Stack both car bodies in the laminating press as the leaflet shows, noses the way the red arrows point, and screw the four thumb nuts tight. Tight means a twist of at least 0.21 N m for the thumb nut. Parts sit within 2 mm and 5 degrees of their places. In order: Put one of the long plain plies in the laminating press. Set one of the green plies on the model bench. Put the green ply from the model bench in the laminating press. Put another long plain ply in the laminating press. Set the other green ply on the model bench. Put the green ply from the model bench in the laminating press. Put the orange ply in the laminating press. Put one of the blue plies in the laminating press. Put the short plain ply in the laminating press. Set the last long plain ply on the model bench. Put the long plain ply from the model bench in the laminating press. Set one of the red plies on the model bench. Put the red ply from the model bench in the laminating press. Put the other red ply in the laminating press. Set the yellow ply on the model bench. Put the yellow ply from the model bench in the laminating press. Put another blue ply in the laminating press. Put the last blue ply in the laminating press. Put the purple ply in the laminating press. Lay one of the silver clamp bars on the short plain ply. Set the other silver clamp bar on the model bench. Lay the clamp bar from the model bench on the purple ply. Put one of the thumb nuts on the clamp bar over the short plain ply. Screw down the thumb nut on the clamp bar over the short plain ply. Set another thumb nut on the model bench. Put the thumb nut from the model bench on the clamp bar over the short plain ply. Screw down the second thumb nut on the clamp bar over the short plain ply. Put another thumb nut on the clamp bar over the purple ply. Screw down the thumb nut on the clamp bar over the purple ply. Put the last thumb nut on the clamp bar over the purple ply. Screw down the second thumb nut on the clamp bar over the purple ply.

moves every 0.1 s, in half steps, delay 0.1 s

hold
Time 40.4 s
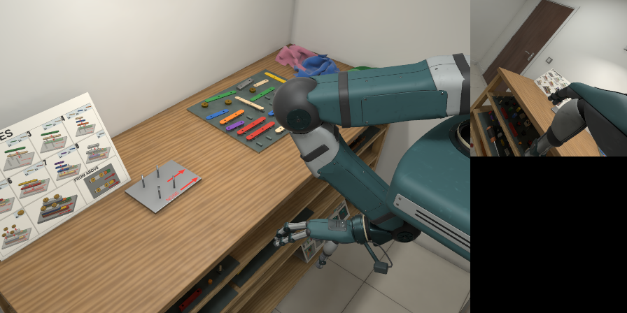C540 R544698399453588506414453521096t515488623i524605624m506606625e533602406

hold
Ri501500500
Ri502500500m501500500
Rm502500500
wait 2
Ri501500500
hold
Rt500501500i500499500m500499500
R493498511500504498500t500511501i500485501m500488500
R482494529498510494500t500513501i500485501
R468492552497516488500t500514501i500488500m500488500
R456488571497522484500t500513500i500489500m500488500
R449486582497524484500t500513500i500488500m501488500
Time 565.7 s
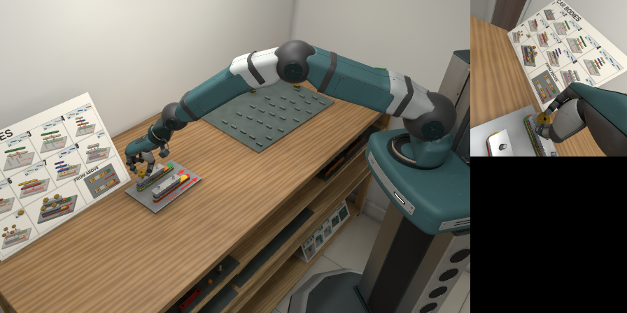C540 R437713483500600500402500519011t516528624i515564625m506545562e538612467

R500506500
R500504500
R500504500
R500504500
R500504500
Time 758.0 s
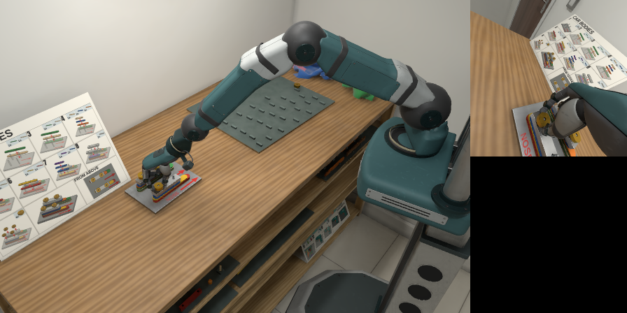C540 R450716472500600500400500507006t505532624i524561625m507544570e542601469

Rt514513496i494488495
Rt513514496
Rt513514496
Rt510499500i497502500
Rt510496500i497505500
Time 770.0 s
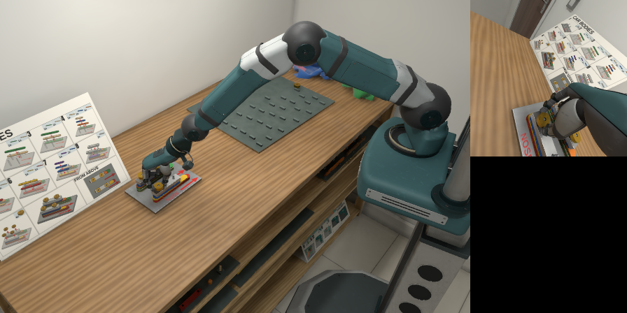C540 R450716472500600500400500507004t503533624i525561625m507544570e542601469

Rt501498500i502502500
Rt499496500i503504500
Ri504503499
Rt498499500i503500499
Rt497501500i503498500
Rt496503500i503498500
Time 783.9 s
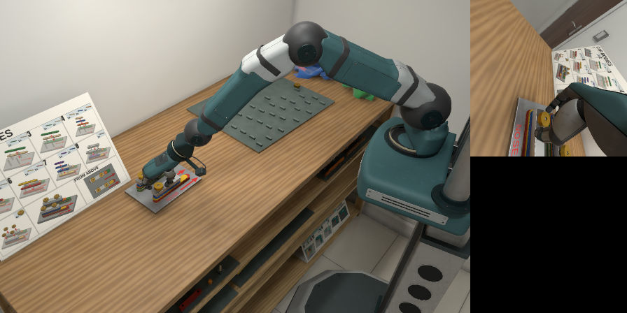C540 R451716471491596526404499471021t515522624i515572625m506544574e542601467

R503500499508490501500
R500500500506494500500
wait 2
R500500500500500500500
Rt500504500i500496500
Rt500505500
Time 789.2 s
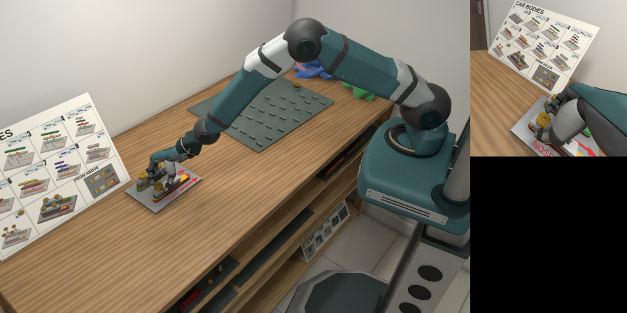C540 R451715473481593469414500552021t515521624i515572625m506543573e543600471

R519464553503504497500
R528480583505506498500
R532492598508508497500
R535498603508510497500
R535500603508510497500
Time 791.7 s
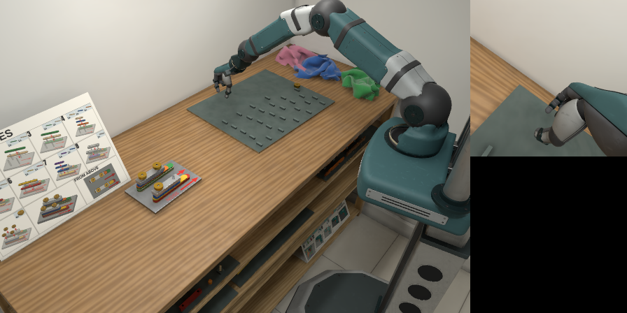C540 R495709597498600498437500577021t515521624i515572625m506543574e566608523

R518500551503502497500
R510500524
R504500506
hold
hold
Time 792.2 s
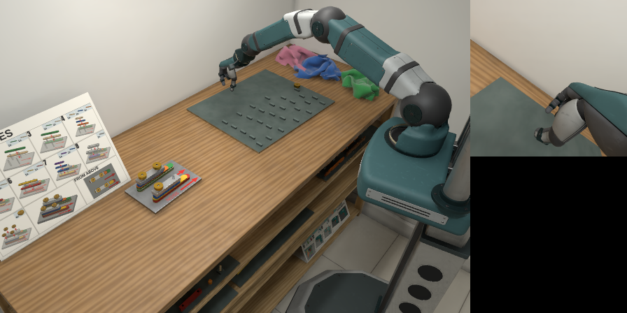C540 R499709608500600500438500578021t515521624i515572625m506543574e568614527

B500500497
B500500486
B500500470
R503500503 B500500454
B500500442
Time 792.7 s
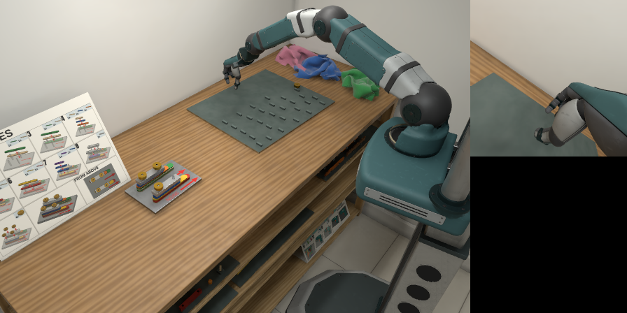C540 R506709613500600500441500581021t515521624i515572625m506543574e571614530

R502500501 B500500433
B500500429
R502500500 B500500429
B500500434
B500500443
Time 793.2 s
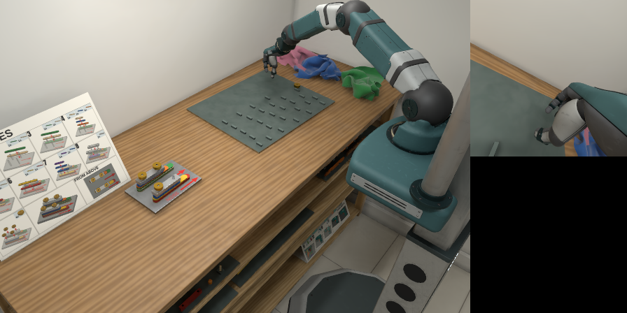C540 R551709641500600500464500593021t515521624i515572625m506543574e595614544

R498500498 B500500455
B500500471
R498500500 B500500488
R496500500
hold
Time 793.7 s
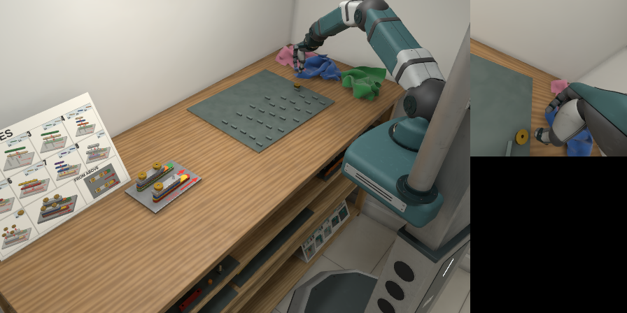C540 R573709649500600500475500597021t515521624i515572625m506543574e603614547

hold
R502498500
hold
hold
hold
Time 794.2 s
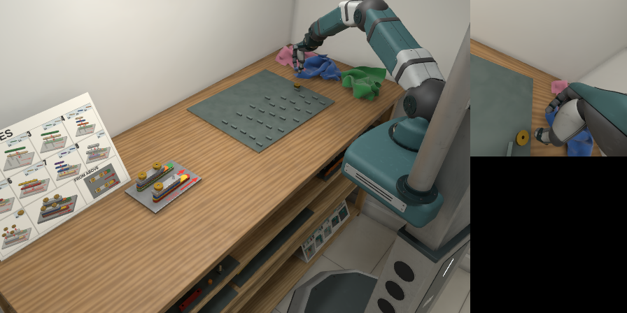C540 R572709649500600500475500597021t515521624i515572625m506543574e603614547

R502514492
R504530484
R506546476
R508552476
R506548482
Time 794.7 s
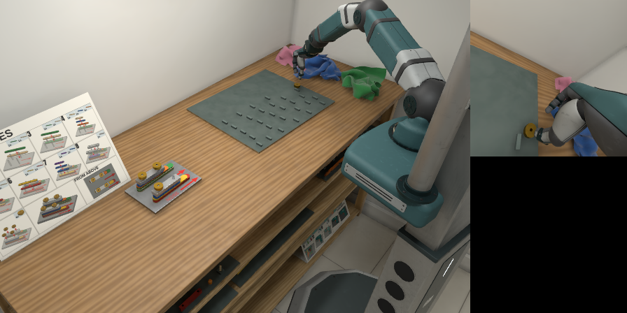C540 R573716645500600500475500597021t515521624i515572625m506543574e603614547

R504540490
R502536494
R500530498
R500516500
R500506500
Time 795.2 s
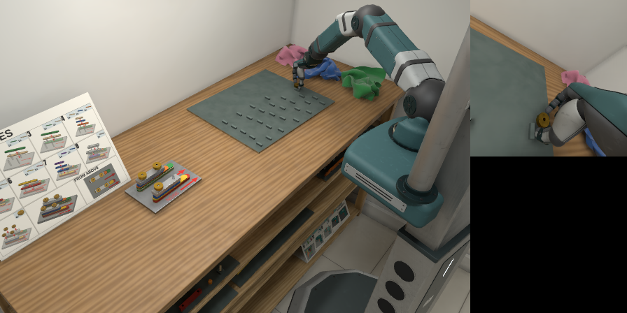C540 R574726643500600500475500597021t514522624i515572625m506543574e603619548

hold
Rt502500501
Rt502504501i500496500
Rt501504500
Rt501505500i500496500
Rt501505500i500496500
Rt500504500i499496500
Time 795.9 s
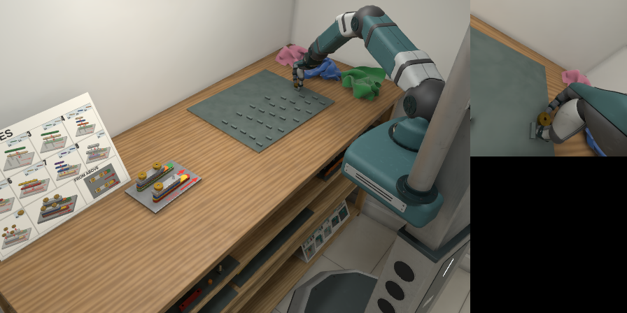C540 R574726643500600500475500597014t515526624i515568625m506543574e603620549

Rt500499500i500495500
Rt500504499i500496499
Rt501510497i502492497m500500498
Rt501515496i502489496m500500497
Rm500500497
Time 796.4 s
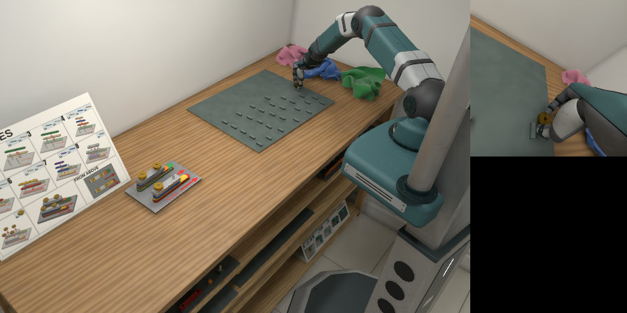C540 R574726643500600500475500597010t515529624i516565625m506543572e603620549

Ri501489497m500500497
Rt502512497m500500497
Rm500500497
R500496500
R500488500m500500497
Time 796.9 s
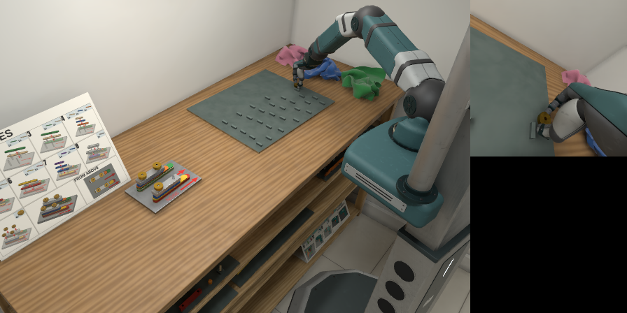C540 R574726643500600500475500597010t515529624i515565625m506543568e603619549

R500474500
R498450496m500500497
R492432488500498500500
R471442461500494500500
R451466429500488500500m500501499
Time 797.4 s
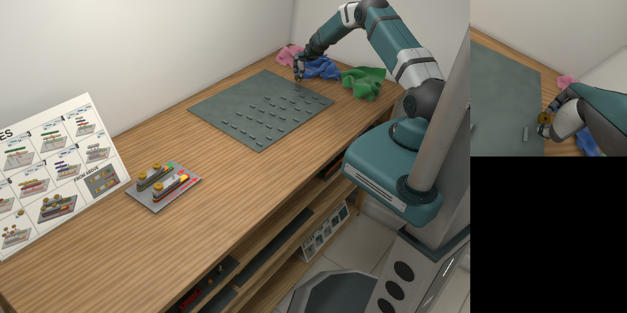C540 R573715641500600500474499597010t515529624i515565625m506543564e603612546

R438484411500486500500
R436492407498484500500
R434496405498484500500
R434496405498484500500
R432496405498482500500
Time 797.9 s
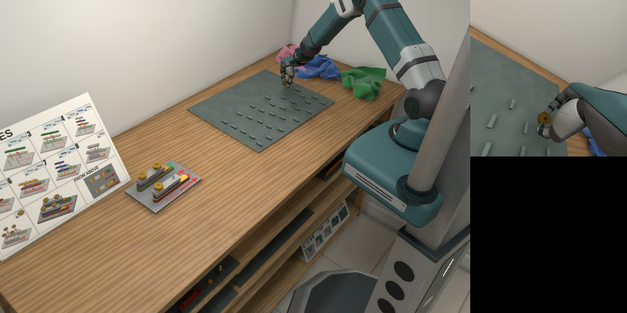C540 R555711616500600501460499592011t515529624i515565625m506544563e594595536

R432496405498482500500
R432496403498482500500
R432496403500480500500
R432496403500480500500
R432496405498480500500
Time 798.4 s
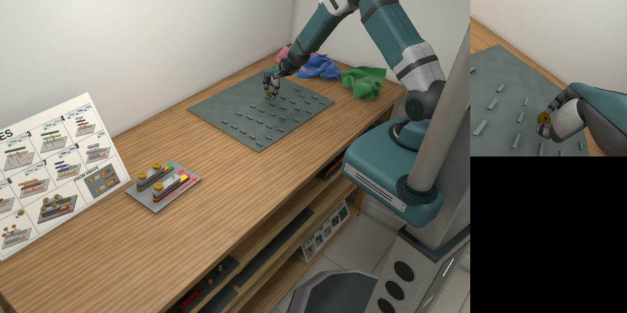C540 R537710592500600501445499583011t515529624i515565625m506544563e585587526

R432496405498480500500
R432496403498478500500
R432494403500478500500
R432494403500478500500
R432496403498478500500
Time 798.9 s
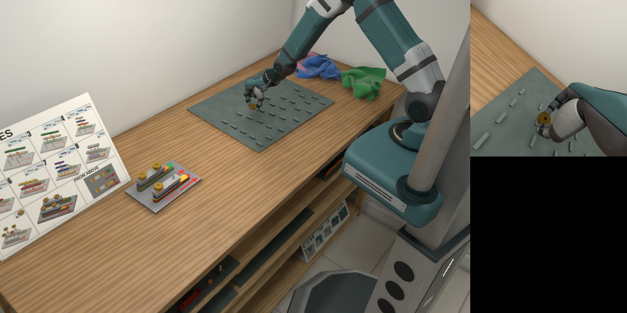C540 R522709570500600501431500572011t515529624i515565625m506544563e579584517

R430496403498478500500
R432496401500478500500
R434496401500478500500
R434496401500478500500
R432494401500478500500
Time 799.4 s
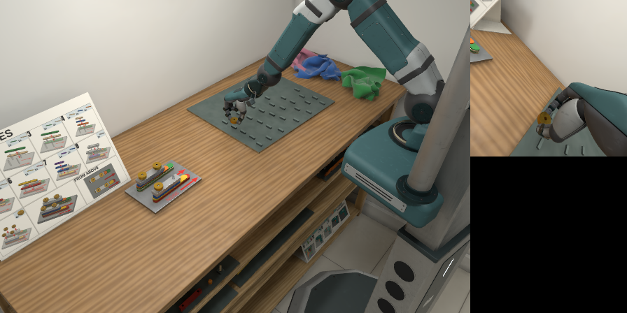C540 R504708546500600500418500557011t515529624i515565625m506544563e571582506

R432494401500478500500
R432496401500478500500
R434496401500478500500
R434496401500478500500
R434494401500480502500
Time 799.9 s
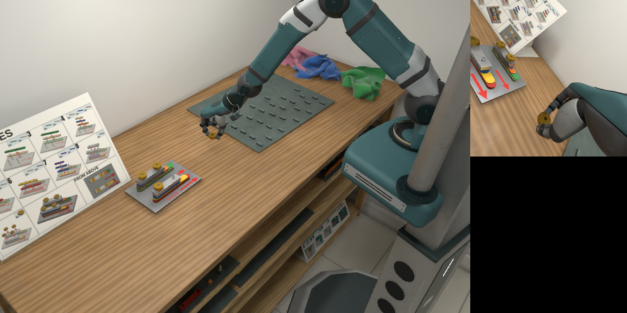C540 R485707520501600500407500537011t515529624i515565625m506544563e562584493

R434494401498480502500
R434496401498480500500
R434496403500480500500
R438494405500482502500
R442494411500484502500
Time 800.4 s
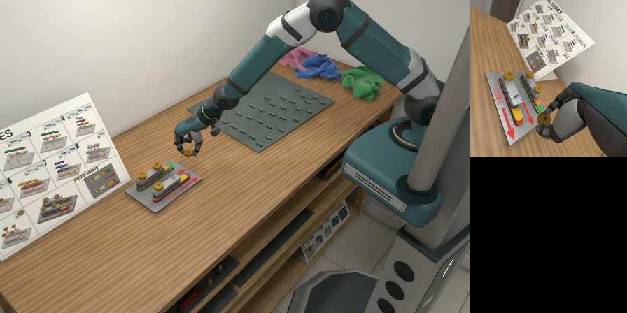C540 R469706498501600500402501521011t515529624i515565625m506544563e556587484

R453496427500486500500
R463498443500490500500
R479498468
R494498486
hold
